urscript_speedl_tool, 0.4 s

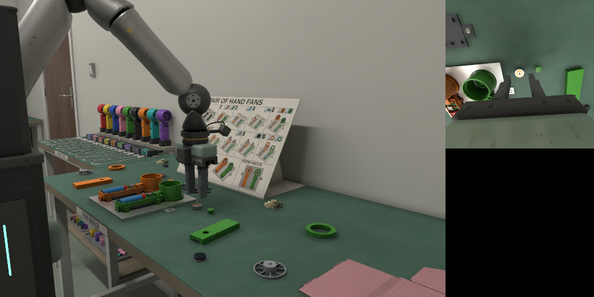R -67 256 835, 0 100 0, 65 0 -76, 38. Base. Camera 304, 0 18 98, 100 1 0

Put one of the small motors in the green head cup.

speedl(in_tool([0.000, 0.000, 0.024, 0.00, 0.00, 0.00]), a=5)
rq_move(166)
set_base([0.000, 0.000, 0.000])
